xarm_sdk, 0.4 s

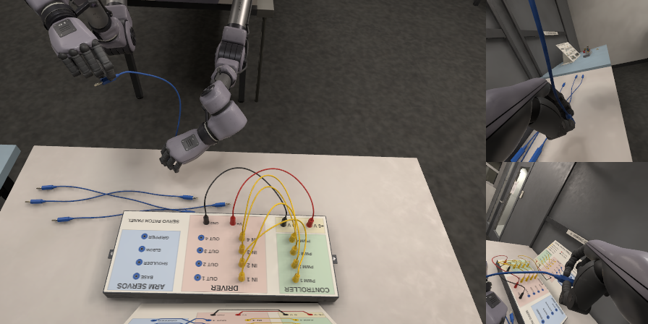R 707 -71 384, 32 38 -87, 73 48 48, 0, tips 15 35 109, 22 55 110, 5 45 63, -12 43 56, -28 40 51. L 662 11 75, -11 -40 -91, -56 78 -28, 5, tips 14 -38 124, 21 -58 126, 5 -56 125, -11 -51 122, -29 -52 109. Base. Camera 1253 194 839, -61 3 -79, -1 100 4
right.set_servo_cartesian([706.8, -71.0, 384.4, 150.7, -7.3, 127.2])
right.set_gripper_position(2)
right.move_thumb(15.2, 34.6, 108.8)
right.move_index(21.5, 54.9, 110.2)
right.move_middle(5.0, 44.8, 62.8)
right.move_ring(-11.8, 43.4, 55.7)
right.move_little(-27.7, 39.8, 51.4)
left.set_servo_cartesian([662.4, 11.4, 75.5, -163.1, -18.0, -149.7])
left.set_gripper_position(41)
left.move_thumb(14.3, -37.6, 123.9)
left.move_index(21.4, -58.1, 125.8)
left.move_middle(5.0, -56.4, 125.3)
left.move_ring(-11.1, -50.5, 121.9)
left.move_little(-29.2, -52.4, 109.4)
base.move(0.0, 0.0, 0.0)

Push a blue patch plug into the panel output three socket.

right.set_servo_cartesian([696.7, -96.2, 330.2, 157.1, -19.6, 123.8])
right.set_gripper_position(0)
right.move_thumb(18.3, 49.6, 100.9)
right.move_index(20.5, 38.9, 98.2)
right.move_middle(5.0, 44.8, 62.7)
right.move_ring(-11.7, 43.4, 55.7)
right.move_little(-27.6, 39.8, 51.6)
left.set_servo_cartesian([670.8, 68.6, 150.3, -158.2, -8.6, -150.3])
left.set_gripper_position(0)
left.move_thumb(18.4, -60.7, 113.9)
left.move_index(20.4, -41.1, 118.8)
left.move_middle(5.0, -49.4, 121.3)
left.move_ring(-11.1, -50.5, 122.0)
left.move_little(-29.3, -52.9, 109.4)
